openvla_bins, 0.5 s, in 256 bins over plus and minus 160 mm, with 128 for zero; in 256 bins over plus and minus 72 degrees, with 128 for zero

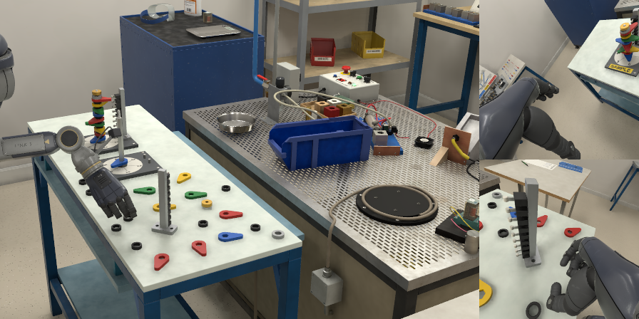R -281 137 1707, 33 74 58, 54 36 -76, 18, tips 17 24 106, 17 70 108, 6 43 74, -10 40 66, -21 39 59. L -737 -258 1853, -2 91 41, 5 41 -91, 96, tips 15 12 123, 21 -106 124, 4 -106 125, -13 -107 122, -28 -104 102. Base. Camera 886, 2 -91 -41

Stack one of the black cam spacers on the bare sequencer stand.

148 164 86 127 151 138 47 128 128 128 128 128 128 128 128 128 128 129 128 128 128 128 128 128 128 128 128 128 255 128 128 128 128 128 128 128 128 128 128 128 128 128 128 128 128 128 128
